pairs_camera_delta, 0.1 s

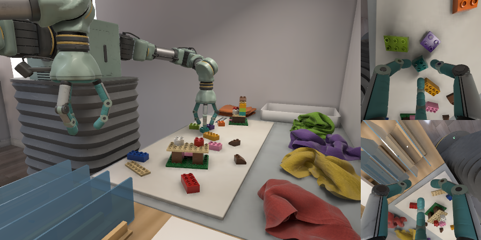R -211 9 494, 0 97 24, 13 -24 96, 47, tips 0 -31 146, 28 16 146, -27 16 147. L 112 11 1044, 0 97 24, 93 -8 36, 47, tips 0 31 147, 28 -16 146, -27 -16 147. Base. Camera 317, 0 -97 -24

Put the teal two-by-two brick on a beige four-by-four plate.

R: position x=+0 y=+0 z=+0 rotation rx=+0.1 ry=+0.0 rz=+0.0 grip=+1 thumb thumb_x=+0 thumb_y=+0 thumb_z=+0 index index_x=-1 index_y=+0 index_z=+0 middle middle_x=+0 middle_y=+0 middle_z=+0 | L: position x=+0 y=+6 z=+1 grip=+1 thumb thumb_x=+0 thumb_y=+0 thumb_z=+0 index index_x=+0 index_y=+0 index_z=+0 middle middle_x=+0 middle_y=+0 middle_z=+0 | base forward=+0 left=+0 turn_left=+0.0
